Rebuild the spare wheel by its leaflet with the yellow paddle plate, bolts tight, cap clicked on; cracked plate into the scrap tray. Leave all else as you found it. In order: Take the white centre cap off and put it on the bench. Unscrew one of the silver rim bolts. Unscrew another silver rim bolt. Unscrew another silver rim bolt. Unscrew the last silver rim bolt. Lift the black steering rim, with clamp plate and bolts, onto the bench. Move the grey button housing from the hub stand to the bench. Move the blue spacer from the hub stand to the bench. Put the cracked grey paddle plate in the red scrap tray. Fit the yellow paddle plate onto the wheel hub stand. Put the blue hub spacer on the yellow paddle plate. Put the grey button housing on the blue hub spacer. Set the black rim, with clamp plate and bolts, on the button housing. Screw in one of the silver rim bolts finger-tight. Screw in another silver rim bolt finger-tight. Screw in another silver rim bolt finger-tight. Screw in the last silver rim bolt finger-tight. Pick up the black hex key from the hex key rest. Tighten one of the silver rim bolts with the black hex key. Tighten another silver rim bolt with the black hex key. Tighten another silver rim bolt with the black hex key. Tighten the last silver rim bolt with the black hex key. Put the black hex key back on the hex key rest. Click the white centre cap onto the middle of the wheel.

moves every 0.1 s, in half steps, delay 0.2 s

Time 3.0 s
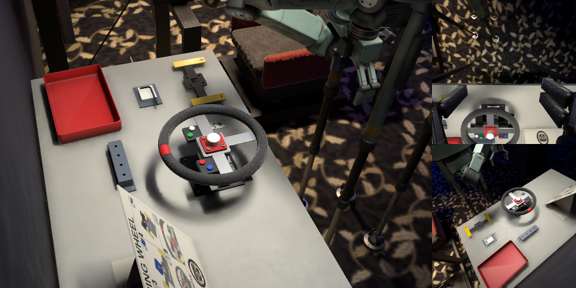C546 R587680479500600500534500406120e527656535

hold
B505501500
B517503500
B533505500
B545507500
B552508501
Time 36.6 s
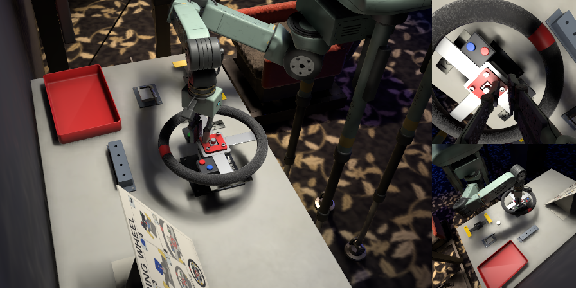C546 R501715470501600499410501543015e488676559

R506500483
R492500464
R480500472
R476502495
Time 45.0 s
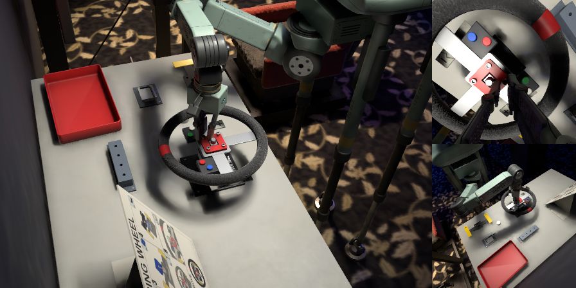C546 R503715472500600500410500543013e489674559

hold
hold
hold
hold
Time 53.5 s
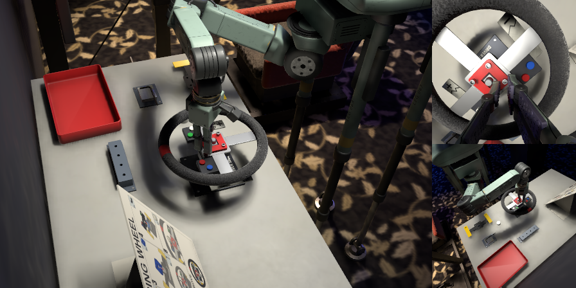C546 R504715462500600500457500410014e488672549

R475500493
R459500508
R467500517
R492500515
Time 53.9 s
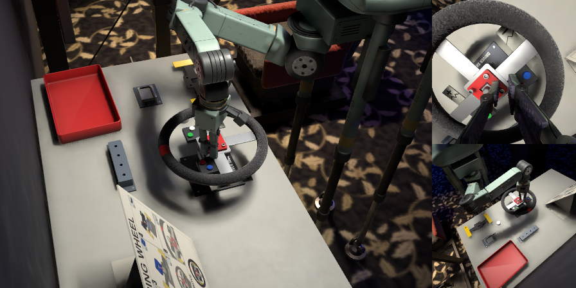C546 R507715459501600501458501409016e488672545

R521500502
R537500487
R525500477
R500500479
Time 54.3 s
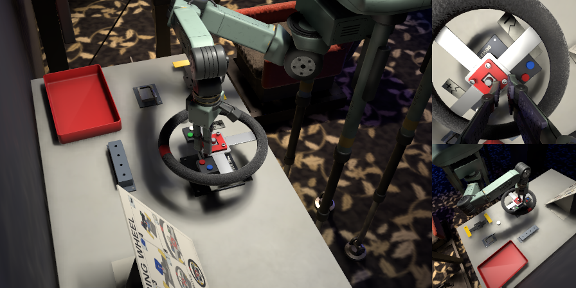C546 R505715461500600500457500410013e488672547

R473500495
R457500509
R465500518
R492502515
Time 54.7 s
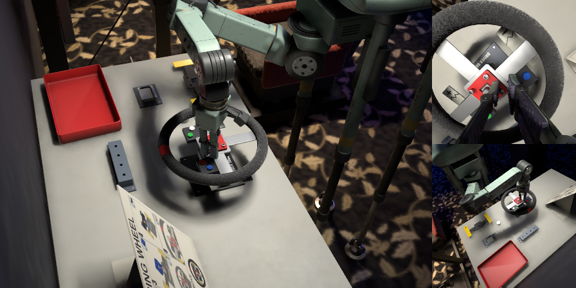C546 R506715460501600501458502409016e488672547

R521502502
R536500489
R524500478
R501500477
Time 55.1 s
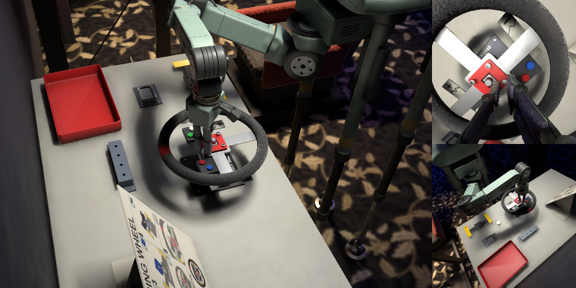C546 R505715461500600500458500409013e488672548

R475500493
R459500508
R464500517
R491500517
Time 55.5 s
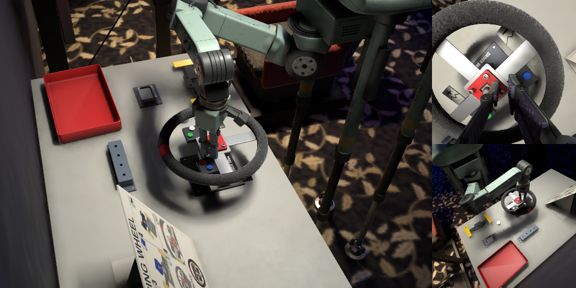C546 R506715460501600501458501409016e488672547

R521500502
R535500487
R525500477
R501500477
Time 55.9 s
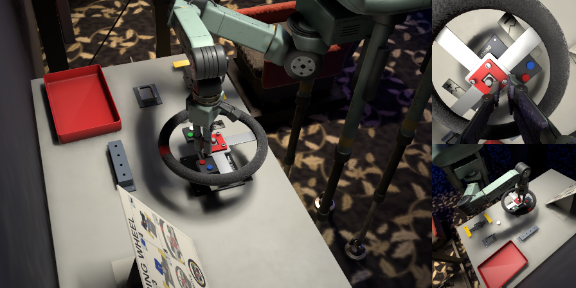C546 R505715461500600500457500409013e488672547

R473500495
R457500509
R462500518
R491500517
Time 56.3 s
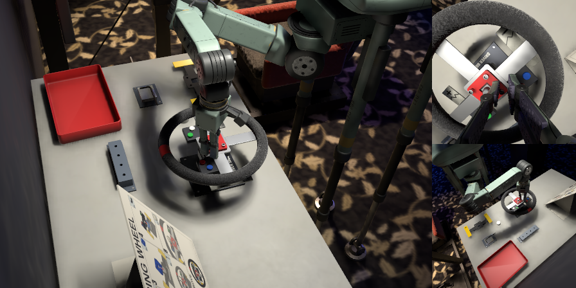C546 R506715460501600501458501409016e488672547

R521500502
R536500489
R524500478
R500500479
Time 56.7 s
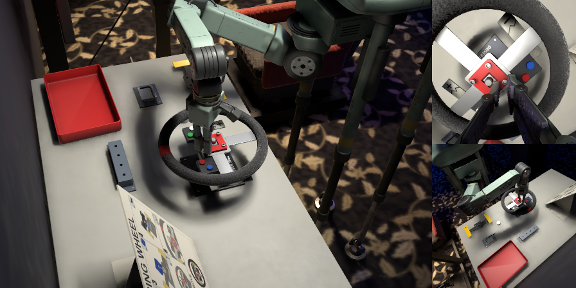C546 R506715461500600500457500409013e488672547

R473500495
R459500508
R464500517
R492500515
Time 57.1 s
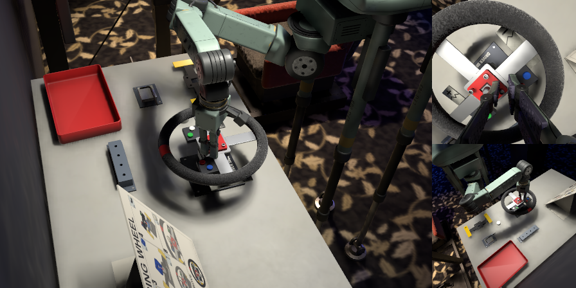C546 R506715460501600501458501409016e488672547

R521500502
R536500489
R521500478
R497500479
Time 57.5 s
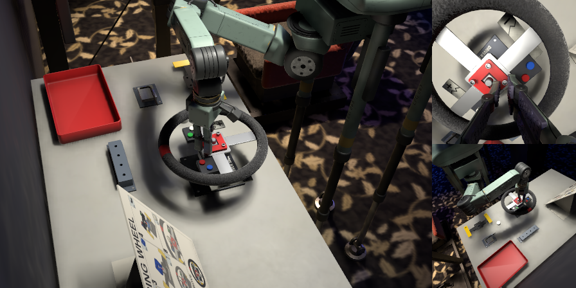C546 R506715461500600500458500409013e488672547

R473500495
R458500511
R462500518
R484502518
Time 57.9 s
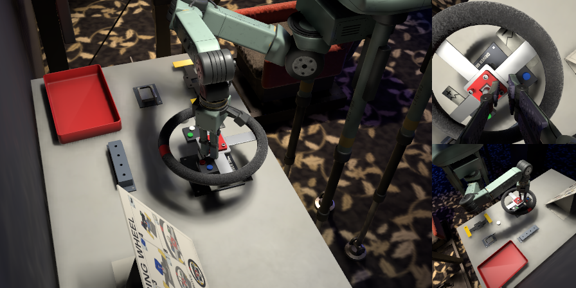C546 R506715459501600501458501409016e488672546

R515500505
R536500489
R524500478
R500500479
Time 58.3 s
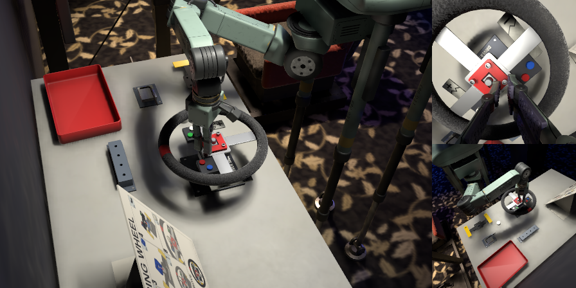C546 R505715461500600500457500410013e488672548

R473500495
R459500508
R462500518
R481500520
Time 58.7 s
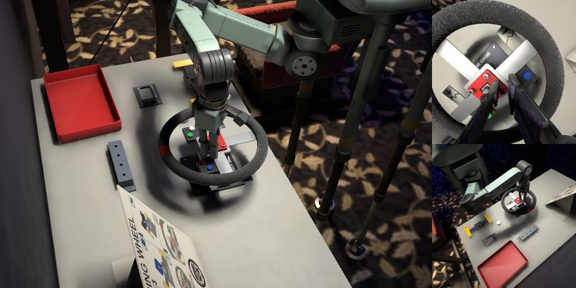C546 R507715459501600501458501409015e488672545

R495502515
hold
hold
R504500496
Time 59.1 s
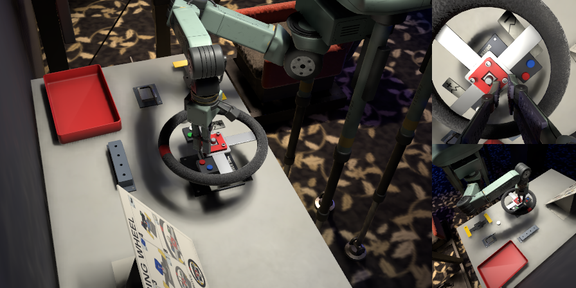C546 R503715463500600500457500410014e488673550

R509500492500500500494
R507498493
hold
R500500500
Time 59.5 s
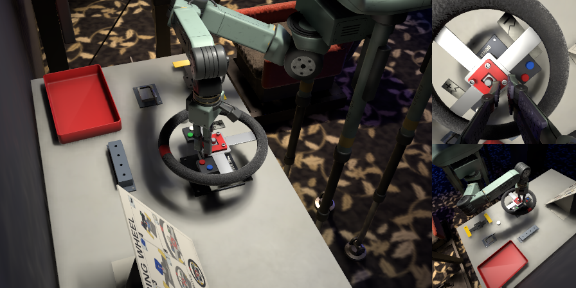C546 R504715462500600500457500409012e488672549

hold
R500500500500500500497
hold
R500496500
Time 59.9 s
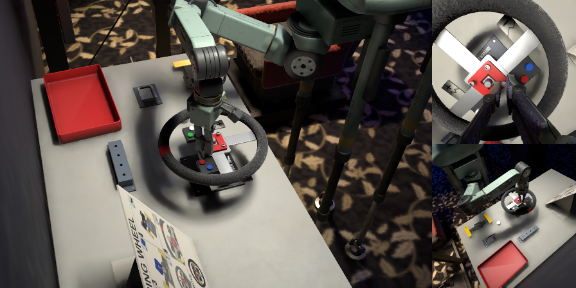C546 R504715461500600500458500409009e488672549

R500494500
hold
hold
hold
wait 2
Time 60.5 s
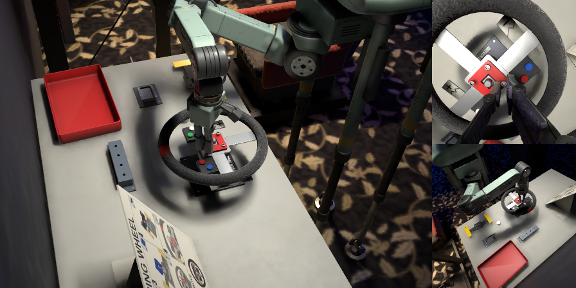C546 R504714461500600500458500409009e488672549

R500504500
R500506500500500500504
hold
R500498500
R503482500500498500500
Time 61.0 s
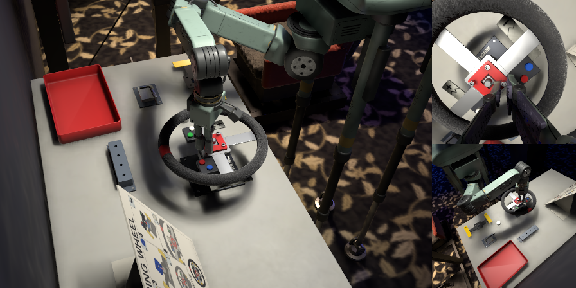C546 R504715461500600500458500409011e488672549

R504470502500492500500
R514474503500472500500
R525486507500448500500
R535496509500426500500e495514494
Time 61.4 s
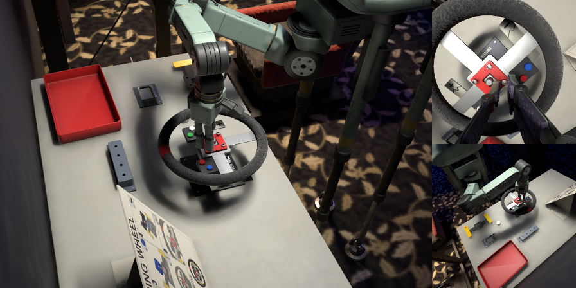C546 R505711462500600500463500407013e488671548

R541500512503414500500e500498497
R539502510503420500500e500498497
R532504508500438500500e496512496
R518512505499462499500e494518497
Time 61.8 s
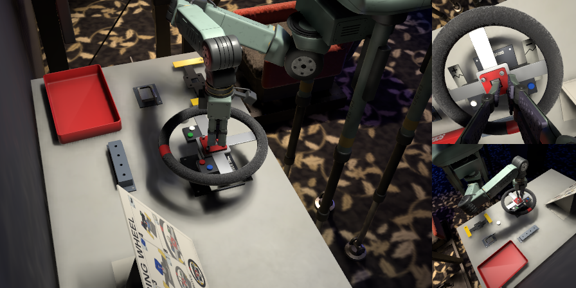C546 R513710464500600500518500402013e488672547

R507518502500482500500
R503522500e499504501
R503520500501498499500e501496507
R500512500e501494507
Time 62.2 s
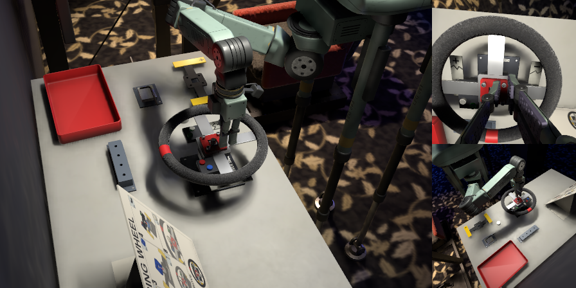C546 R516713465499600500542500409013e487675547

R499504501
hold
R500500500
R500500500500500500487
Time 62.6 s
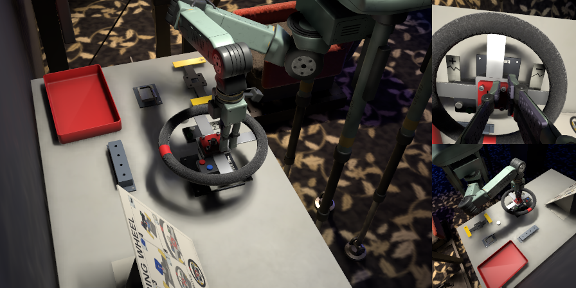C546 R516715465500600500542500409013e487674548

hold
R500500500
hold
hold
hold
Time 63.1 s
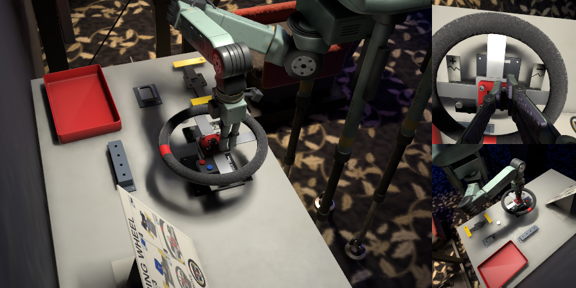C546 R516715465500600500542500409009e487674548

R500500500500494500500
R499500501500462500500e498504504
R497500503499426499500e500504506
R497500503499412499500e500502506
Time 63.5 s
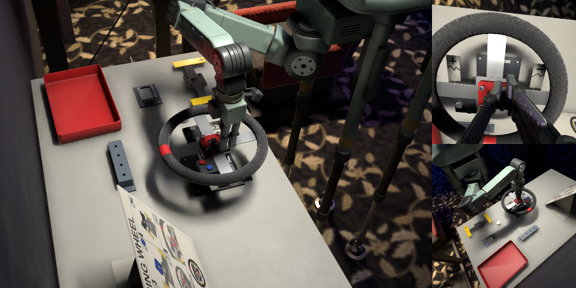C546 R516715465500600501547500412008e487674548

R497500503500414500500e503494506
R499500501500446503500
hold
R500500500500496500500
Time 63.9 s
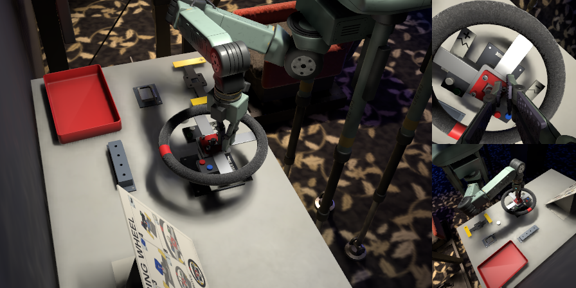C546 R515715466500600500589500454008e487674549

hold
hold
R500500500500500500510
R500500500500500500505
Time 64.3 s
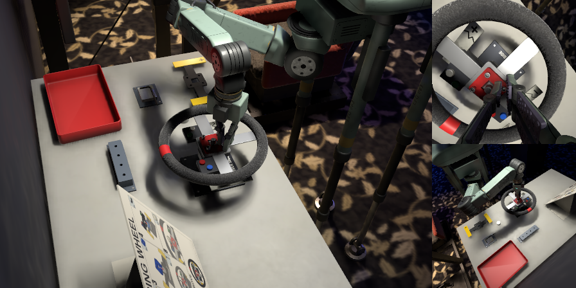C546 R515715466500600500591500458008e487675549

hold
hold
R501500499
R510500499
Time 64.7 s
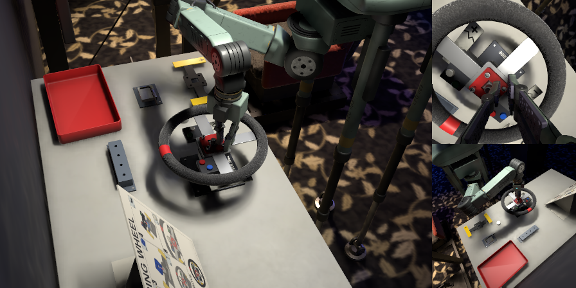C546 R515715466500600500591500458013e487675549

R516502496
R505502479
R494502464
R484502471
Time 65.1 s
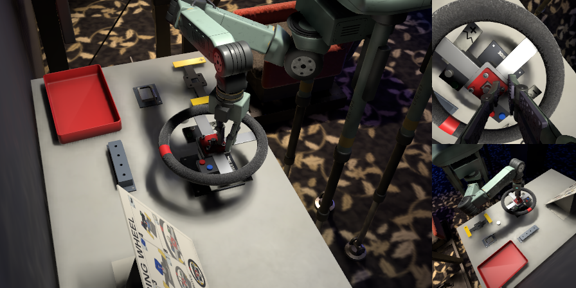C546 R516715465499600500590501457015e487674547

R485502495
R498502521
R513500535
R522500521
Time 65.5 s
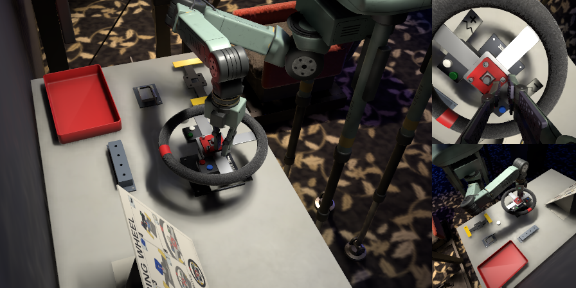C546 R514715462500600500591501458013e487675547

R521500497
R505500473
R493500460
R484502471
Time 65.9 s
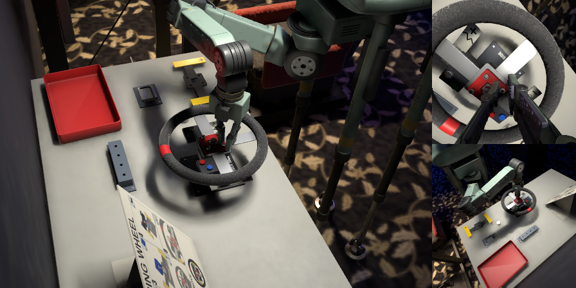C546 R516715466499600500590501457015e487674547

R485502495
R496502520
R513500535e503498536
R523500522
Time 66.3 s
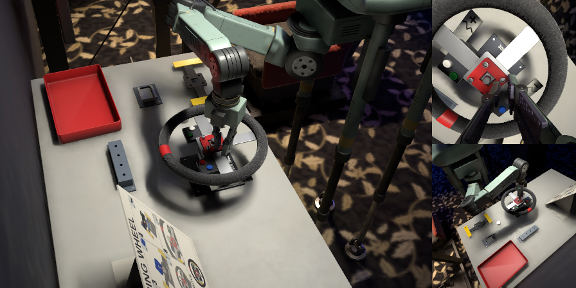C546 R514715462500600500591500458013e487675547

R521500497
R505500473
R493500460
R486500470
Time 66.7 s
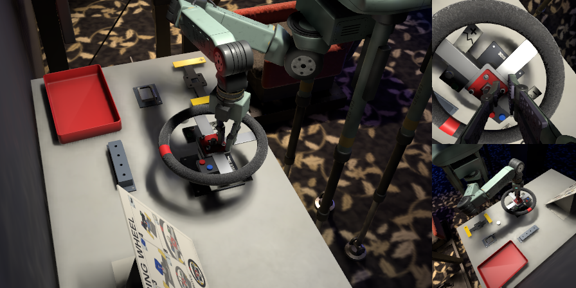C546 R516715466499600500590501457015e487673547

R486502494
R496502520
R511502536
R522500521
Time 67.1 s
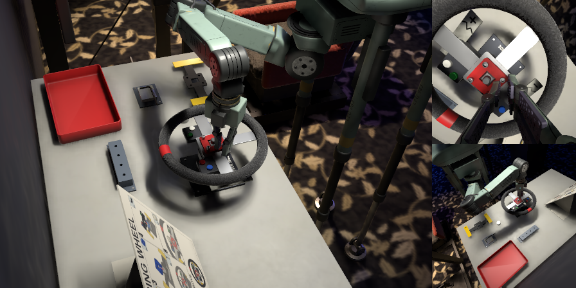C546 R514715462499600500591501458013e487674547

R521500497
R505500473
R493500460500500497500
R486502470
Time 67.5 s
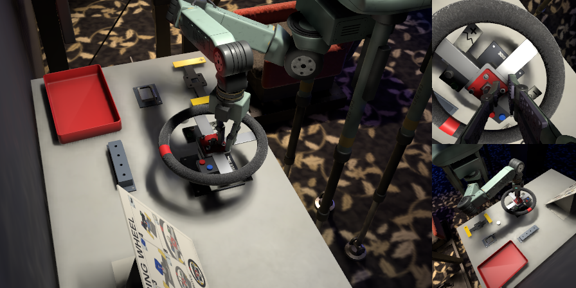C546 R516715466499600500590501457015e487673547

R486502494
R498502521
R511500536
R522500521
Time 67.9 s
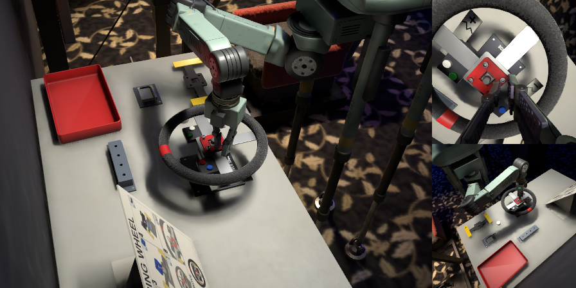C546 R514715462500600501590500457013e487674547

R521500497
R505500473
R493500460
R486500470
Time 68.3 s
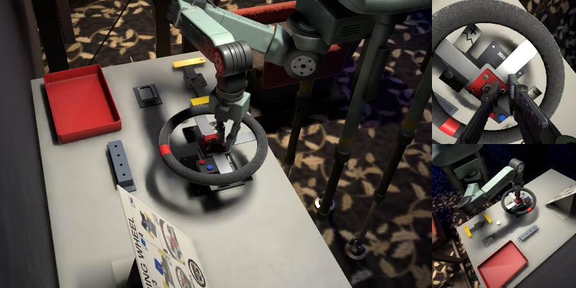C546 R516715466499600500590501457015e487674549

R486500494
R498500521
R511500536e504498537
R522500521
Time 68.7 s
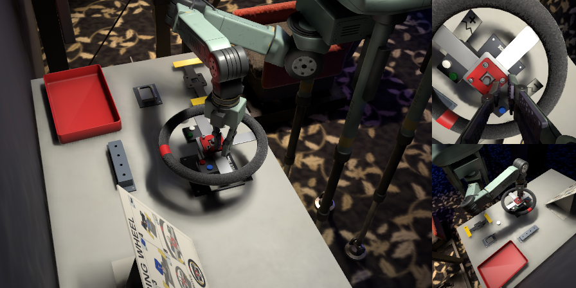C546 R514715462500600500590500457013e487675547

R521500497
R505500473
R492500459
R486500470
